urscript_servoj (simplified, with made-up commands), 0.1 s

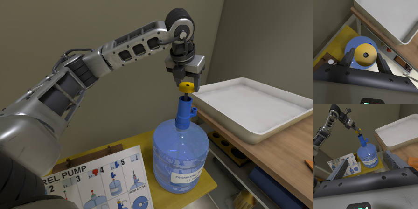R joints -13 68 53 138 -58 63 -7, 321 -217 1154, 52 79 -33, 81 -58 -10, 110. L joints 97 45 -72 100 -103 93 49, 529 199 1082, 47 -3 -88, -6 -100 0, 62. Torso joints 372. Base. Head 34 32. Camera 114 51 1267, 70 48 -53, 57 -82 0
right: servoj([-0.2331, 1.1834, 0.9273, 2.4089, -1.0197, 1.0920, -0.1247])
right: rq_move(0)
left: servoj([1.6902, 0.7879, -1.2610, 1.7501, -1.8030, 1.6313, 0.8600])
left: rq_move(112)
set_torso([0.372])
set_base([0.000, 0.000, 0.0000])
set_head([0.6017, 0.5610])

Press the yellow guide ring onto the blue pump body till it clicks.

right: servoj([-0.2303, 1.1888, 0.9291, 2.4069, -1.0164, 1.0918, -0.1208])
left: servoj([1.6710, 0.7981, -1.2700, 1.7676, -1.8167, 1.6118, 0.8687])
left: rq_move(126)
set_torso([0.371])
set_base([0.000, 0.000, 0.0005])
set_head([0.5994, 0.5611])
